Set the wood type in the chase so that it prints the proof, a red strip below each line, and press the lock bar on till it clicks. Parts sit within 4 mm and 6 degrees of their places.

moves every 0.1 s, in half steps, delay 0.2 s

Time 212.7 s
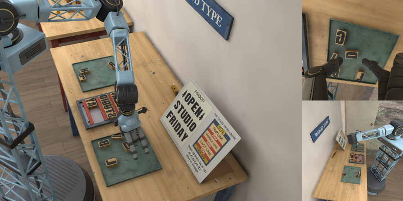C545 R490799487502600497553497415056t500459675i530622659m500538678r470625657e460689592

hold
R500502500
hold
hold
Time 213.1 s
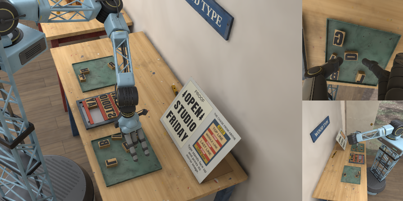C545 R490801487502600497553496415056t500459675i530622659m500538678r470625657e460690591

R494512501
R489524502
R490532503e494522498
R496532502e495524496
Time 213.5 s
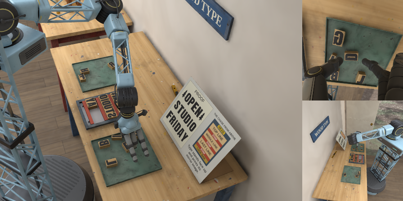C545 R489805487502600497553496415056t500459675i530622659m500538678r470625657e459691591

R499530502e496520495
R498522499e499514494
R501512498e500508497
R500504500
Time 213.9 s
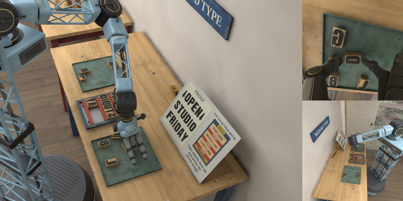C545 R489810487502600497553497415056t500459675i530622659m500538678r470625657e459695590

hold
hold
Rt500501500i500502498m500498500
Rt500504500m500495500
hold
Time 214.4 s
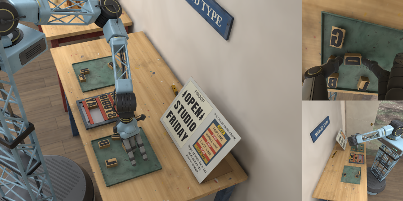C545 R489811487502600497553496415056t500459675i530622659m500538678r470625657e459696590

Rt500504500m500495500
Rt500504500m500495500
Rt500501500m500498500
Ri500501499m500497499r500498502
Ri500499500r500496503
Rr500496503
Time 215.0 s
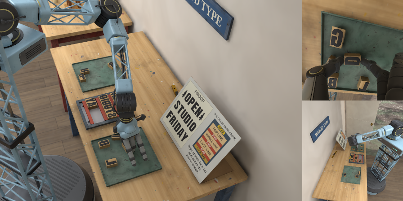C545 R489811487502600497553496415048t500462676i530621661m500534678r470624658e458696591

Rm500498500r500497502
Ri500503498r500495504
R500498500t500502500r500495504
R500492500i500503498m500496499r500494504
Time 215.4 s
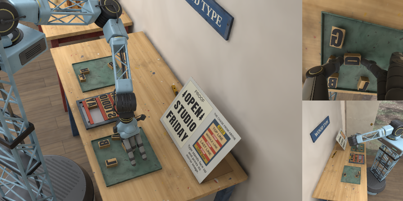C545 R489811487502600497553496415048t500462676i530616665m500534678r470619661e459696590

R500482500t500503500i500501499m500495499r500495503
R500462500r500496503
R496446505500498500500t500504499i500499500e498472513
R479450525500484500500i500497502r500498502e479482532
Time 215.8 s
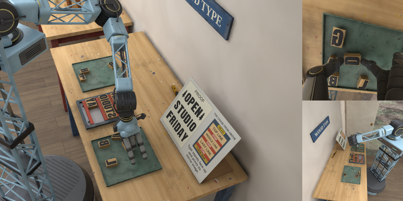C545 R489805487502600497553496415047t500462676i530617663m500533678r470612666e459693591

R461466549500468503500i500496503e458492553
R446482567499454502500i500494504e436508567
R437494578500444500500e417520575
R432498582502440501500e407522578
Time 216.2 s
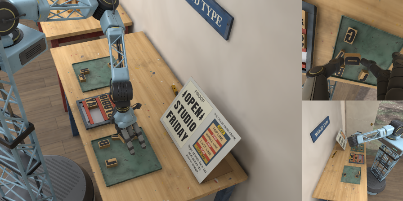C545 R482798496503600497570496428047t500463676i530613666m500533678r470611668e450691602

R432498584502442501500e401520573
R434500583502442501500e394520569
R432500582502442501500e388518564
R432498582502442501500e382516559
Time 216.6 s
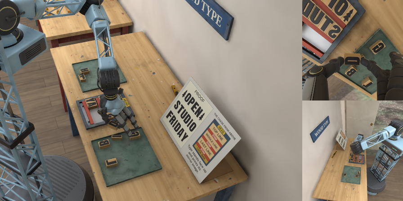C545 R465798516504600499596496471047t500463676i530610668m500533678r470611668e428695619

R434498583502442501500e378510554
R435500581500442503500e380500548
R436500580500446503500e403466543
R442500572502452501500e417460535
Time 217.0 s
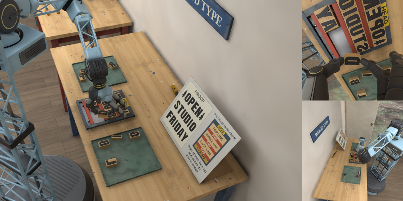C545 R452798532504600500600496509047t500463676i530610668m500533678r470611668e401698631

R453500560502458501500e417480525
R469508539500472503500e437504511
R484518518500486503500e472512501
R496520505502496501500
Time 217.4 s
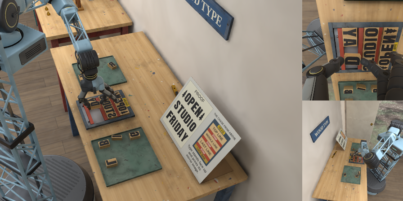C545 R442798544503600501592497539047t500463676i530610668m500533678r470611668e383693637

R502516501
R500510500
R500506500
R501504498
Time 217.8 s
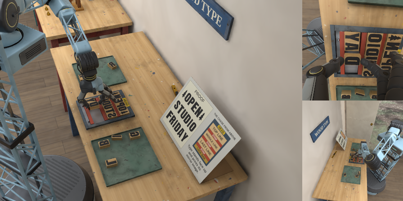C545 R441802545502600502591497541047t500463676i530610668m500533678r470611668e382695636

hold
hold
R500500500
hold
hold
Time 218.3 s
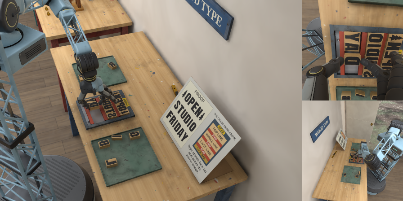C545 R442802545502600502591497540047t500463676i530610668m500533678r470611668e383695636

R500508500
R499516502500498500500
R499520502
R497520500
R496516502
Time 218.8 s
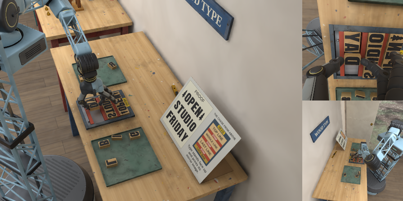C545 R441805545502600502591497541047t500463676i530610668m500533678r470611668e382697636

R496508505
R496504505
hold
hold
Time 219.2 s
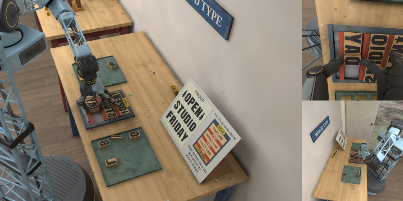C545 R441808546502600502591497541047t500463676i530610668m500533678r470611668e381698635

hold
R500502500t500501500m500497500
Rt500501500m500499500
R500502500t500499500m500501500
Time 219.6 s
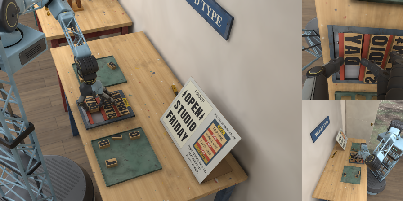C545 R441808546502600502591497541047t500463676i530610668m500534678r470611668e381698635

R500498500t500499500
R500480500t500498500m500501500
R505462494500502500500t500497500i500503498m500503500r500503498e508484503
R523460469500508500500i500509494m500504500r500508494e540496493
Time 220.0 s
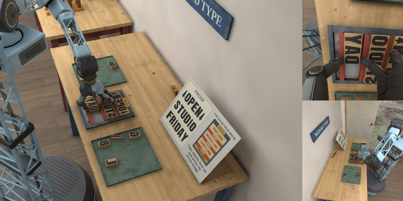C545 R441805546502600502591497541050t500462676i530610668m500535678r470611668e381697636

R543470442500514500500i500511492r500511492e580512480
R560482422500518500500i500510492r500510492e608524465
R567492413500520500500e619530454
R567494410500520500500i500504497r500503497e621528445
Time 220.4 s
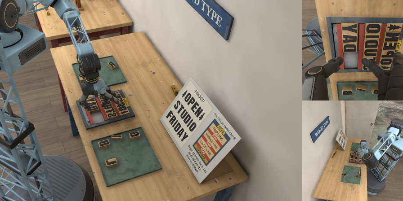C545 R449800535503600502594497533055t500460676i530620661m500538678r470621660e396698632

R566494407498520499500r500502498e614524440
R568494408498522499500i500501499e609520437
R565496409498522499500e603516435
R560494420498518499500e586512437
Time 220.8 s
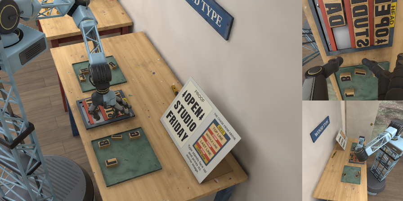C545 R464798516502600501598497518055t500460676i530624657m500538678r470624657e421703620

R550496433498514499500i500501499e568508446
R532508457500510497500e542510464
R515518479500506497500
R505516494
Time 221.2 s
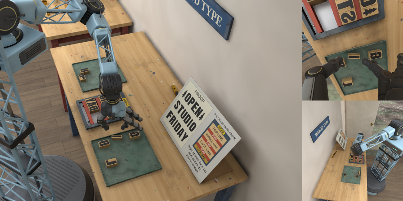C545 R474799501503600501600497506055t500460676i530624657m500538678r470624657e437705608

R500510500
R499506502
R500504500
R500502500
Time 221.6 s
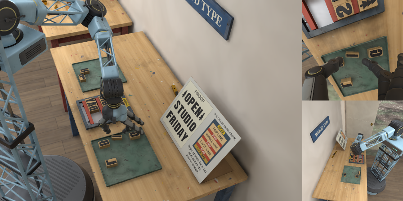C545 R475801500503600500600497505055t500460676i530624657m500538678r470624657e438707607

hold
hold
R500512500500498500500e503496500
R500524500e511490496
R502532501500498500500e518484493
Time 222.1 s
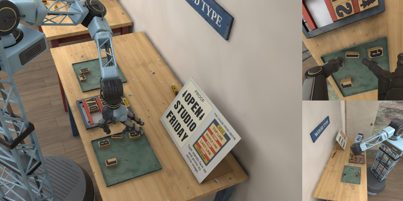C545 R475802500504600500600496506055t500460676i530624657m500538678r470624657e438707606

R502532501e513492492
R499528502e504504495
R497520500
R498510499
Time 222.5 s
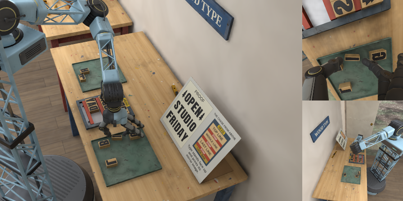C545 R475808500503600500600497507055t500460676i530624657m500538678r470624657e440705605

hold
R500500500
hold
Rt500502500m500498500
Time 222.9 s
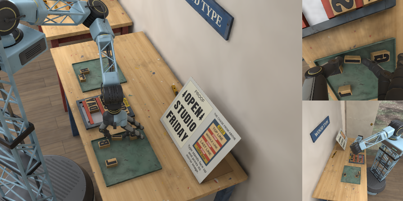C545 R475811500503600500600496507055t500460676i530624657m500538678r470624657e440706605

Rt500505500m500494500
hold
Rt500505500m500494500
Rt500501500m500498499
